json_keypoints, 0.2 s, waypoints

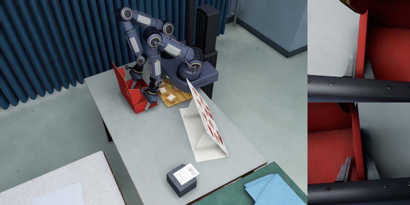R 407 -69 807, 46 2 -89, 3 -100 0, 26. L 402 172 800, 42 2 -91, 4 -100 -1, 9. Base. Camera 827 1350 2132, -26 -64 -72, -90 43 -6
{"right": {"points": [351.2, -71.2, 913.3, 406.4, -46.4, 807.1, 407.6, -92.3, 807.0]}, "left": {"points": [351.8, 168.9, 909.2, 402.3, 157.5, 799.9, 401.1, 186.4, 800.2]}, "base": [0.0, 0.0, 0.000]}

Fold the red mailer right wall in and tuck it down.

{"right": {"points": [351.0, -71.4, 912.7, 406.5, -59.0, 806.5, 407.1, -80.2, 806.4]}, "left": {"points": [351.3, 167.8, 903.5, 402.0, 160.9, 794.5, 401.2, 180.9, 794.7]}}
